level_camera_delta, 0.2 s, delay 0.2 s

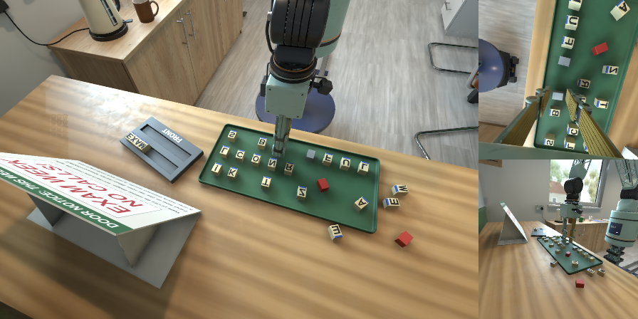R 91 550 425, 0 100 0, -29 0 -96, 44. Camera 592, -4 83 56, 100 5 0

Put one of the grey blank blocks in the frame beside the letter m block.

R500503500500500500500
